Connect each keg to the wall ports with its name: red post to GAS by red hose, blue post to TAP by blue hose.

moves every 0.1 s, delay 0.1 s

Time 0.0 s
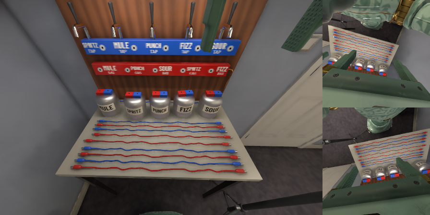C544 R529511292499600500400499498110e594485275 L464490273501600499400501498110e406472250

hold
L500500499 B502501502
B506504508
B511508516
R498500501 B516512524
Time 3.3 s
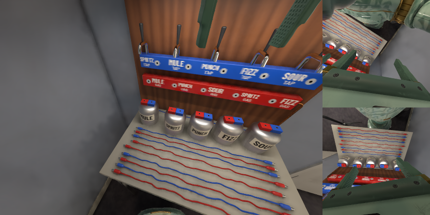C544 R529511298500600499400500498110e593483274 L464489274502600502400502498110e406471249

R504508495496504503460 L499508503498498497460e491509515
R507519492491509505460 L497520510494497494460e483520531
R511530491485515508460 L496533519490495491460e476532539
R513537490481518510460 L495540524488493489460
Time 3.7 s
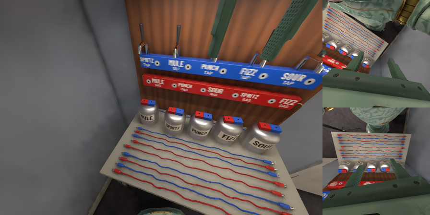C543 R531516296494599492400495507068e597487276 L463495277507600497400507494070e403475256

R514542488478521513460 L495545526486491487462
R511543489478521515482 L495547525485491487500
R506542495478521516500 L495548526485490486500
R501542502479522517500 L496548527485489486500
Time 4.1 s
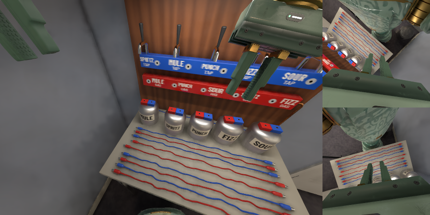C544 R536534292470590467409483539021e612507279 L461514287526594479405522479021e391492269

R494541509481522519500e529547484 L497548528485487486500e478542508
R490540515483522521500e523542482 L500549528486485487500e488523502
R485539522486522522500 L502548527486483487500e484538503
R481538528488522523500 L503548527486482487500
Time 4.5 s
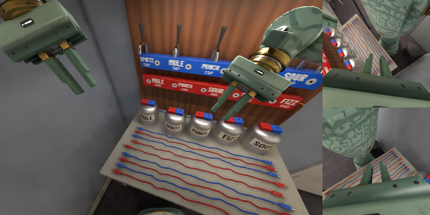C544 R534551297436566461433476570021e624528274 L461535299549581467417532455021e382509272

R475538535489523524500 L503550529485480488500
R473536539490523524500 L505549530485478489500
R475537539489525522500 L508550529485477490500
R478539536488527519500 L509550529485475490500
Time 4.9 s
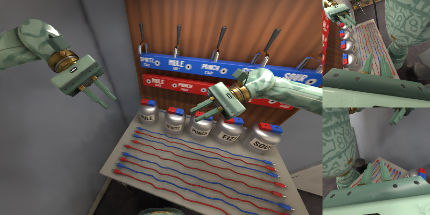C544 R524567311409534478468473591021e626543272 L463556311571563469440531426021e377527274

R482541532485528514500 L509549530485474491500e497528499
R487541526483527510500 L509548529485474491500e499526500
R492541519480526505500 L508547527485474492500
R495540513477525500500 L507547525484473493500
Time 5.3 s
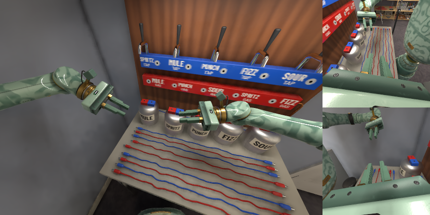C544 R517584323402515509508494599021e624558271 L467576323587548485474516405021e376539274

R499537507475524497500 L505545523484473494500
R503536502475524495500 L503544521484473495500
R507535500476524494500 L502543518484473496500
R511534498477525494500 L501541515483474497500
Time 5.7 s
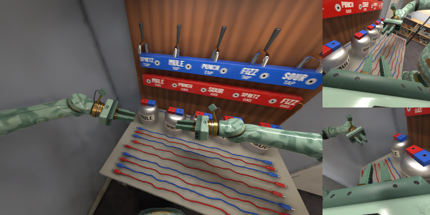C544 R517600326410528535542527587021e625561269 L468596332591540509513493401021e376550273

R516532497478526494500e501490503 L499538512483474498500
R519529495480525493500e500495501 L497535509484475499500
R513518496487515495500 L498521504490484500500
R505507498495506498500 L500507502496494500500
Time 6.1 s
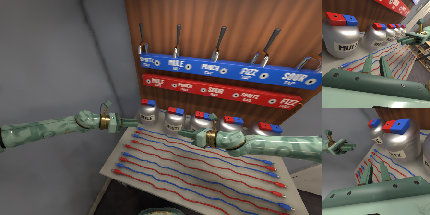C543 R524613324429547552570544556021e625558270 L467612336585542530545470416021e376557272

hold
hold
hold
hold
hold
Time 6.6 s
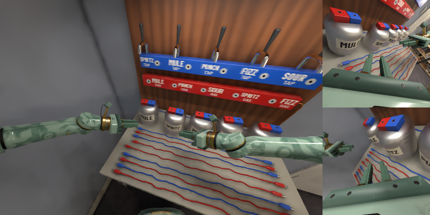C544 R524614324430549553572545554021e625558270 L467612336585543532547469417021e377557272

R499499500 L500498499
hold
hold
hold
R512510496493511497500 L497511503494489500500
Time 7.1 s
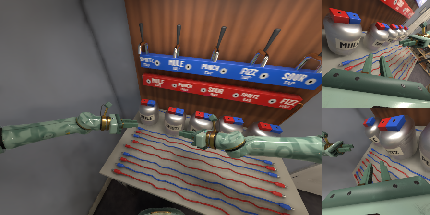C544 R524614324430549553572545554021e625558270 L467612336585543532547469417021e376557272

R524521493485523494500 L494522505487478500500
R531525489483529493500 L492524504485472501500
R534524488484530492500 L489520504486472502500
R538522488485530492500 L486515503487471502500e506482513
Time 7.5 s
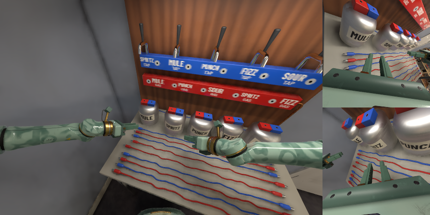C543 R534622321452563561586546520021e625559269 L465620338572550548569457441021e377555274

R541521488486531492500 L484511502488470503500e506486511
R545519488488532492500 L483507500489470505500e506486511
R549517488489533491500 L483504500490470506500
R553514488491533490500 L486504500491470507500
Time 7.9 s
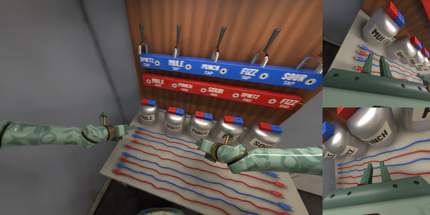C543 R551630316487578561589536473021e625562267 L458624339546562564587454482021e379549278

R556512489493533489500 L490505501492470507500
R558510488495533488500e500502499 L495507503494470508500
R560508488496533487500 L499509505494470509500
R561507488496533487500 L504511506495470511500e547514533
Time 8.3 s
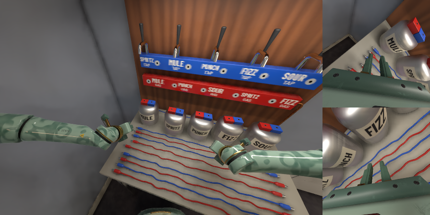C543 R574635311525583550571520432021e626563265 L454626340509572569590464525021e387549286

R561506487497534488500 L508512506496470512500e557516533
R561505486497534487500 L513513507497470513500
R560505485497533487500 L517514508497471513500
R559505486497533487500 L519515507497471514500
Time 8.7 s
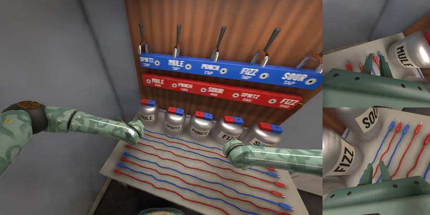C543 R599637306558577526534506406021e627563263 L457632343468573560576481563021e408556299

R557505485497533488500 L519514506498471514500
R555504485497532488500 L519513505498473513500
R549503486498529489500 L518511504498476511500
R537502489498522492500 L514509502499482508500
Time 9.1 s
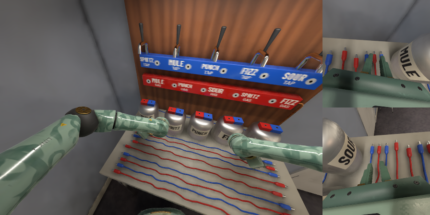C544 R622639300575566493490500401021e627563263 L464637346435565539548496588021e438565302

R525501492499515494500 L510506501499488505500
R513500496499508496500 L505503500499493502500
R506500498500504498500 L502502499
L501501499500499500500
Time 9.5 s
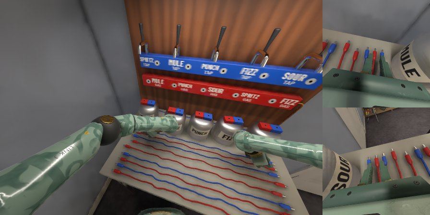C544 R631640297576560477471500404021e626563263 L468639347425560527533500594021e455570298

hold
hold
L500500500
R500501499 L499501500
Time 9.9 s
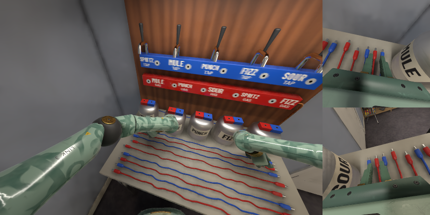C544 R632640297576560477470501405021e626563263 L468639346425560526533500594021e456571298

R504507499 L496509501
R508515499500499500500 L492517502
R511517498 L489520503
R512515497500498500500 L487517504
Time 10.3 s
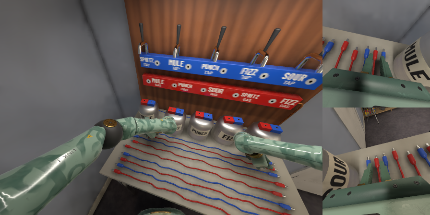C544 R634644296576560477471500404021e626565263 L466644347424560526533500595021e457573297

R512510497 L486512504
R511506497 L487507504
R507503498 L493504503
hold
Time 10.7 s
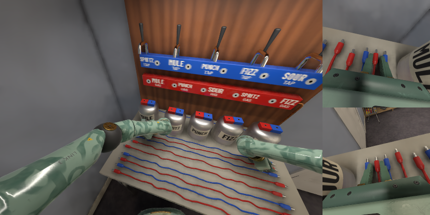C544 R639648295577560478472500404021e626566262 L460649349424560526533500594021e456576296

hold
R500499499 L500499499
hold
hold
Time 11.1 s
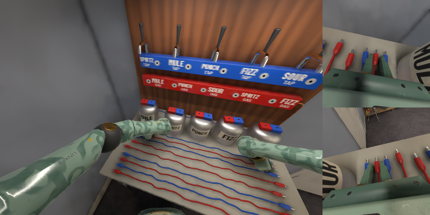C544 R639649295577560478472500404021e626566262 L460649349425560526533500594021e456576296

hold
hold
L499500500
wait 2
L499500499
hold
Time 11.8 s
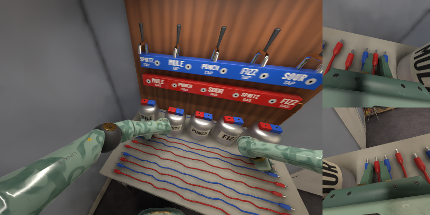C544 R639649295577560478472500404021e626566262 L460649349425560526533500594021e456576296

hold
R500500500 L500500500
R500502500 L500502500
R500503500 L500503500
R500503499 L500503500
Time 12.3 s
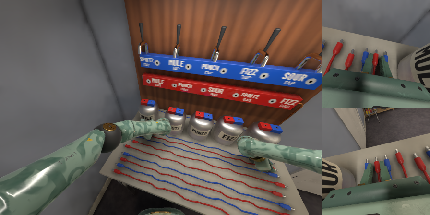C544 R639649295577560478472500404021e626566262 L460650349425560526533500594021e456576295

R499503499 L501503500
R499503500 L500503499
R500503500 L500503499
R500499500 L500500500
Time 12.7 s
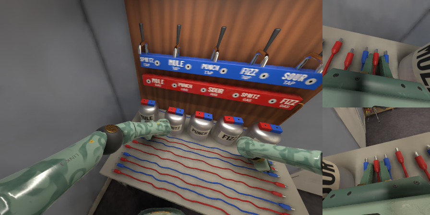C543 R639650295577560478472500404021e626567262 L460651349424560527533500594020e457577295

hold
hold
hold
hold
hold
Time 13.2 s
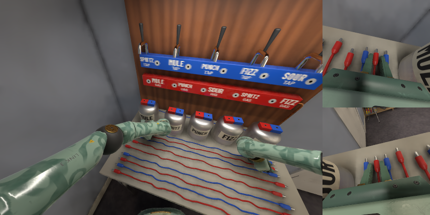C544 R639650295577560478472500404021e626567262 L460651349424560526533500594021e457577295

hold
R500501500
R500503500
R499503500
R500500500
hold
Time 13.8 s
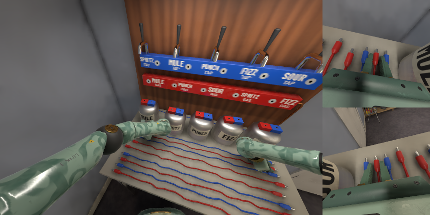C543 R639651295577560478472500404021e625567262 L460651349425560526533500594021e457577295

hold
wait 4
R501500500500500500479 L500500499500500500480
hold
L500500500
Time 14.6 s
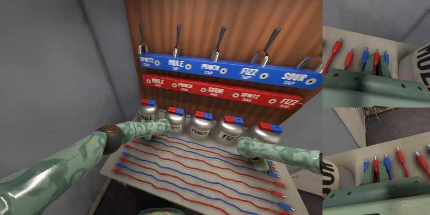C543 R640651295577560478472500404015e626567262 L460651349424560526533500594015e457577295

hold
hold
hold
R499489499501501501500 L500490499
R498476497502501502500 L500481498500501500500
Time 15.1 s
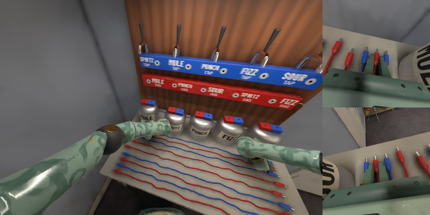C543 R640651295577560478472500404014e626567262 L460651349424560526533500594015e457577295

R494466490506505506500 L499472492501506499500
R489461485511509509500 L499469483501510498500
R481457487514511512500 L500463478502515497500
R474455494516512514500 L502459477502518496500e459466512
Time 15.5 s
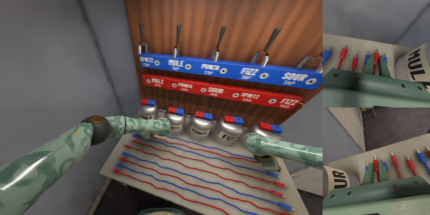C544 R637639292570568479466506406014e632558255 L460641345428561533541498591014e444570300

R466457505516512515500 L507457483502520496500
R461458515516512515500 L512457490502520496500
R459459521515512514500 L517457496502520496500
R458458523515512514500 L519456499503521496500
